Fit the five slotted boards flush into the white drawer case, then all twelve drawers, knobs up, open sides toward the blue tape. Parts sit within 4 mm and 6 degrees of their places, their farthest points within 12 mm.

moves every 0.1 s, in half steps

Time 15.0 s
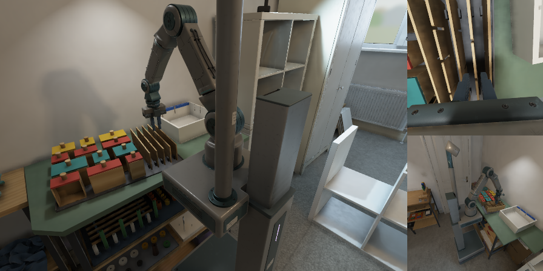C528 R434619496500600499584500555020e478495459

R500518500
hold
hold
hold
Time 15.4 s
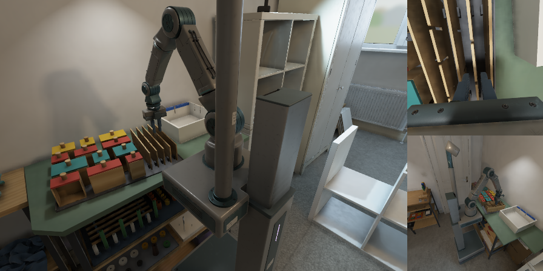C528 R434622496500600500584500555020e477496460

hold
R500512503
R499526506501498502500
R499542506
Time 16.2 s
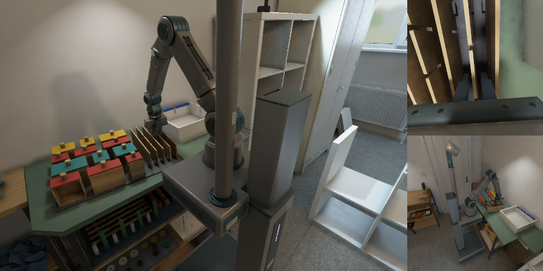C528 R434635497499600500583501555020e470504466

R500524500
hold
hold
hold
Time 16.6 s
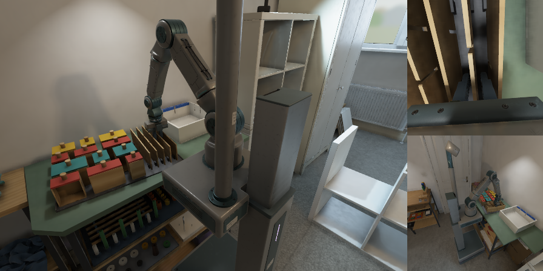C528 R434638497499600500583501555020e469505467

R500500500500500500480
hold
hold
hold
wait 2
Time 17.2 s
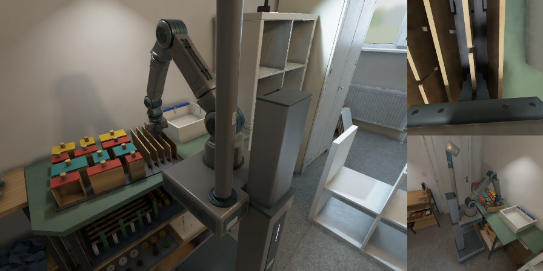C528 R434639497499600500583501555004e469505468

R501484502
R500468500
R502456499
R500446500
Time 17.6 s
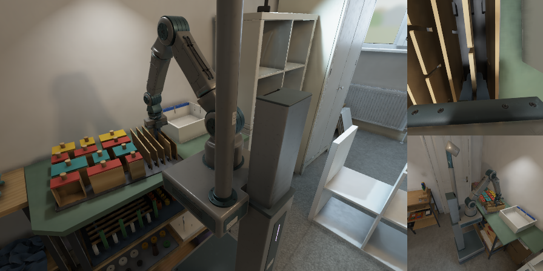C528 R434633497499600500583501555004e472502465

R500426503
R503408508
R513402528500502500500
R521408549500508500500
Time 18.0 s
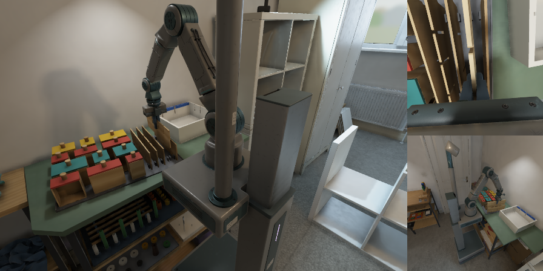C528 R435615500499600500583500555004e480494458

R527434564500526500500
R530462565500544500500
R526484555500556500500
R521494549500560500500
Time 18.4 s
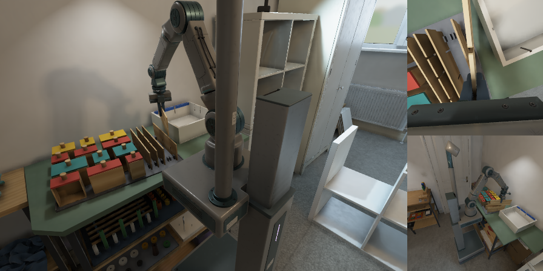C528 R440605512499600500594501534004e484493459

R519498543500562500500
R520500540500560500500
R518500539500560500500
R518500539500560500500
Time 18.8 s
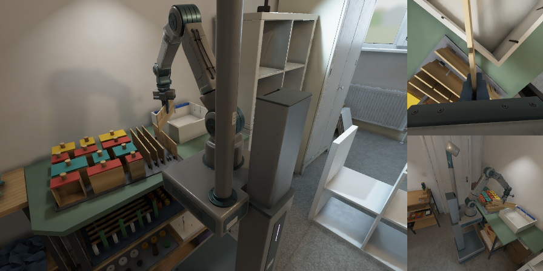C528 R445605522499600500599501483004e482495462

R517498540500562500500
R518500539500562500500
R517498540500560500500
R517498540500560500500
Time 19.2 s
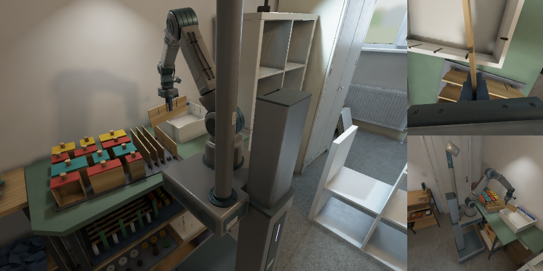C528 R448605530499600499581500441004e479498465

R518500539500560500500
R518500539501560502500
R518498539501562502500e497514520
R520498540501562502500
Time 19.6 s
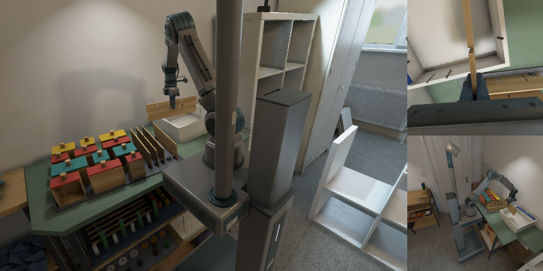C528 R452605539498600499546500411004e477501468

R518498541501560502500
R517498540501560502500
R516500538500560500500
R517500540501560502500
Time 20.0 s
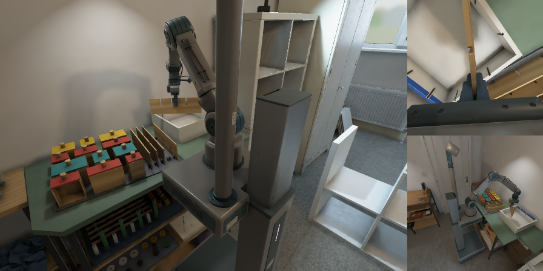C528 R456605548498600500502500400004e475505472

R518500541501560502500
R520498540501562502500
R518498539501562502500
R518498541501560502500
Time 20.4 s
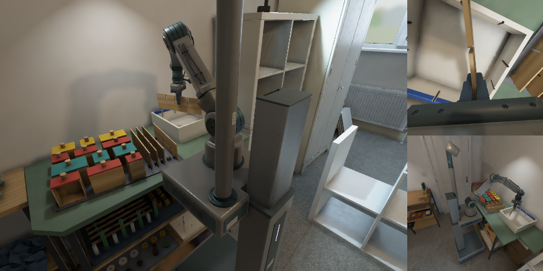C528 R459605556497600501457500410004e472510477

R522498551501558502500
R527500560501554502500
R530506567500538500500
R530512565500520500500
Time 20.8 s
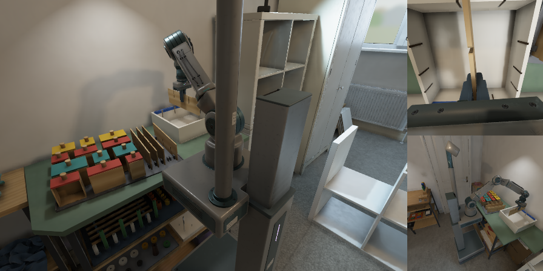C528 R465605569497600502427499432004e472518485

R523518548
R512518526
R503510508
R501502502
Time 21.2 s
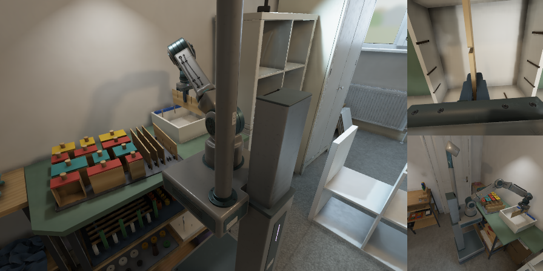C528 R468609576497600502424499434004e474524491

hold
hold
R503508498500502500500
R505514496497504500500
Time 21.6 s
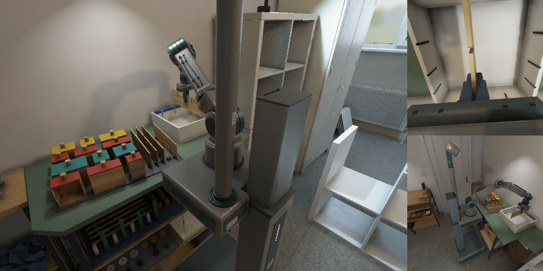C528 R468610576497600502424499435004e474524491

R503518498
R502516499
R502518499
R502518499
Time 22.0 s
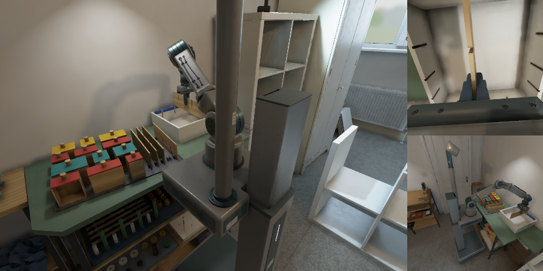C528 R469614575497600501423499436004e473526492

R502514499
R503508498
R500508497
R500516500499500498500
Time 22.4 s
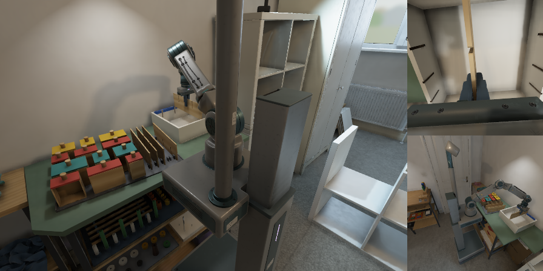C528 R469616575498600501424499436004e473526492

R500530500497500500500
R500540503
R500542503
R497536502
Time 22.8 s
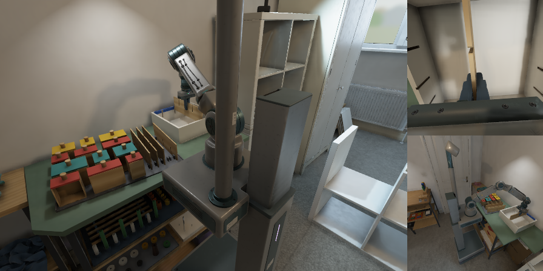C528 R469623575497600500423498436004e473530494

R498530501
R498524501502500499500
R500518500
hold
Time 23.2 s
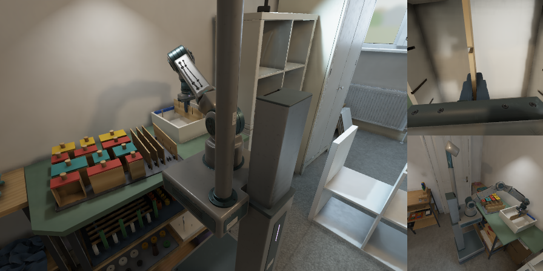C528 R469626575497600501423499436004e472531495

R502508499
hold
R502508499496500498500
R502510499495500496500
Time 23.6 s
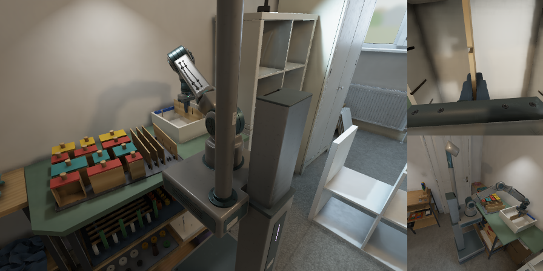C528 R469627575498600500423498436004e472532495

hold
hold
R499502498499498498500
R499500498
R498498497500496500500
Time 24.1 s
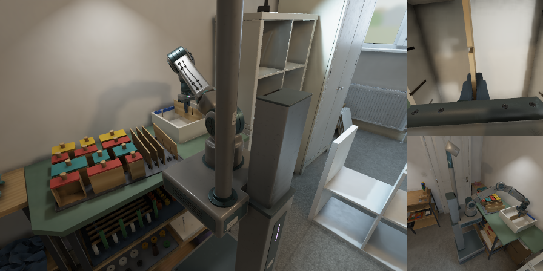C528 R469627575498600500424499435004e472532495

hold
R502498499
R503500500500502500500
R503502500499502498500
R503504500
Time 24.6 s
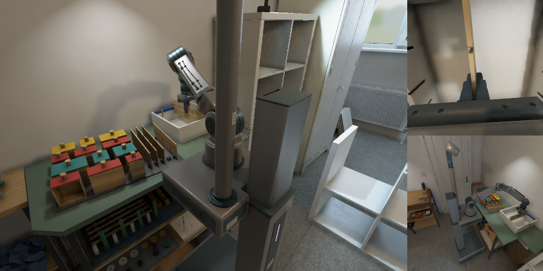C528 R468627575498600500424499435004e472532495

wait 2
R504502502
R505500504500504500500
R506498505
hold
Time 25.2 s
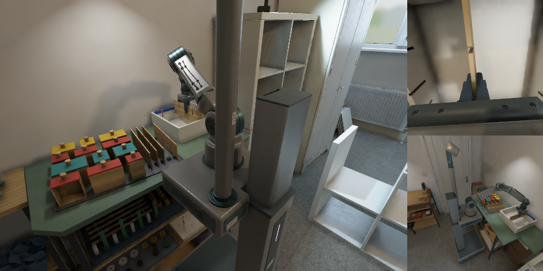C528 R469627575498600499423498436004e472533496

R504498502
R503498500
R503502500500500497500
R503504500
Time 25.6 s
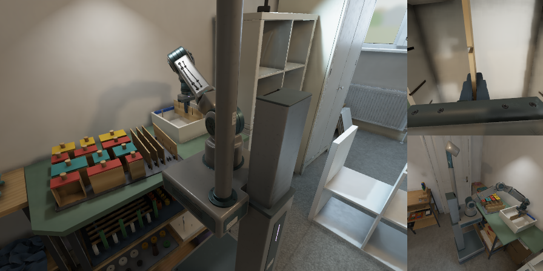C528 R469627575498600500423498436004e472533496

R503504500499500498500
hold
hold
R501508502498500497500
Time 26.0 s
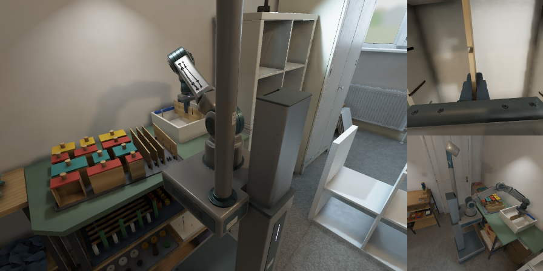C528 R469627575498600499423498436004e472533496

R501512502498500497500
R500512503
R500508503
R500512503
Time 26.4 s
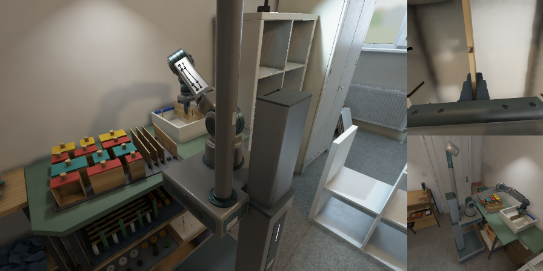C528 R469629576499600498424498436004e472535497

R501514502503500500500
R501514502
hold
hold
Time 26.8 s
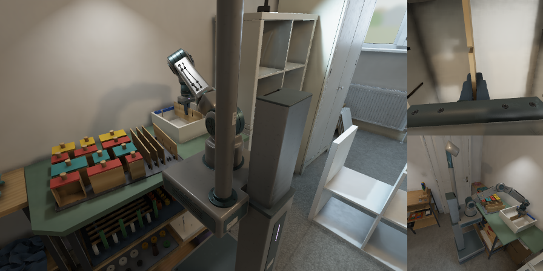C528 R469630576499600499424498436004e472535497

hold
R501518502
R502532499
R502540499
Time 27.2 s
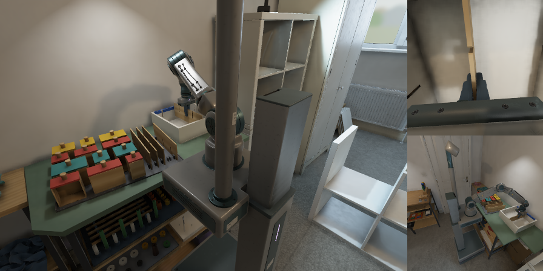C528 R469634575499600499424499435004e471536497

R501538502
R500532500
R502528499
hold
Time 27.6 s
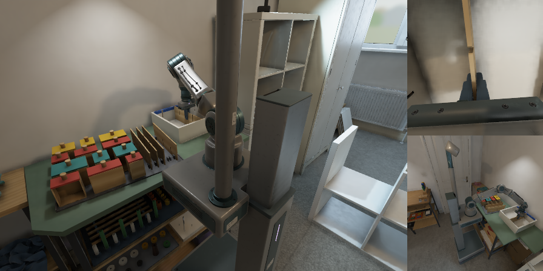C528 R469640575499600499424499436004e471540498

R500510500
R500506500
hold
R500500500500500500500
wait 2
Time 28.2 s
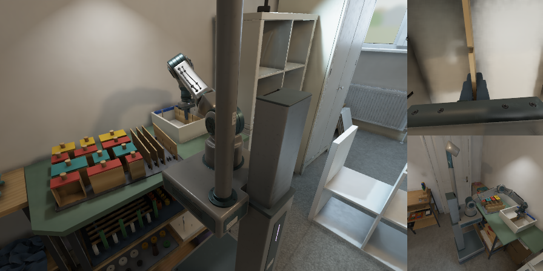C528 R469640575499600499424499435004e471540499

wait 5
R500500500500500500515
hold
R500504500
hold
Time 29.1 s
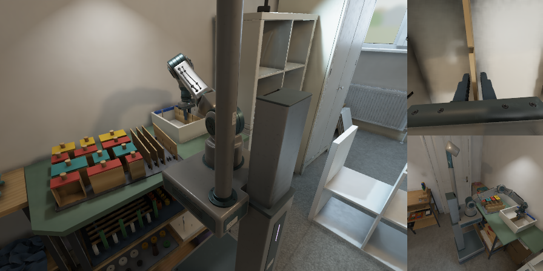C528 R469640575499600499424499435019e471540499

hold
hold
R500484500
R500464500
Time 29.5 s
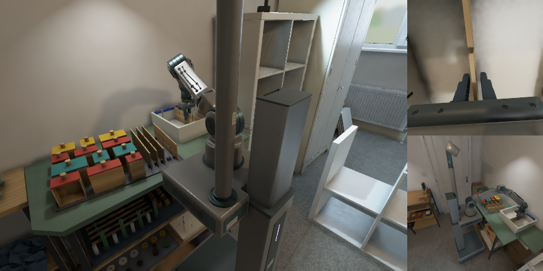C528 R469639576499600499424499435019e471540498

R500436500
R498420497
R489422478
R476436458498496501500
